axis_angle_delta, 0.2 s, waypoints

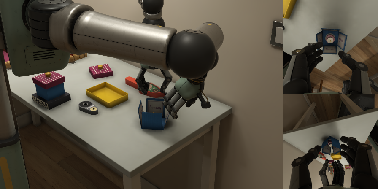R 456 -159 153, -9 43 -90, -98 -22 -1, 53, tips 0 -36 145, 23 34 147, 0 34 147, -23 34 147. L 427 -2 152, 0 -1 -100, 85 -53 1, 42, tips 0 30 145, 23 -29 147, 0 -29 147, -23 -29 146. Base. Camera -46 -1150 807, 30 82 -48, 93 -36 -2

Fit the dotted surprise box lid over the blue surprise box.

right position: 0.0 0.0 0.0; thumb: 0.0 0.0 0.0; index: 0.0 0.0 0.0; middle: 0.0 0.0 0.0; ring: 0.0 0.0 0.0
left position: -0.6 1.6 -0.5; rotation: -0.50 0.09 0.86 8.0; gripper: 5.1; thumb: 0.0 0.5 0.0; index: 0.0 -0.5 0.0; middle: 0.0 -0.5 0.0; ring: 0.0 -0.5 0.0
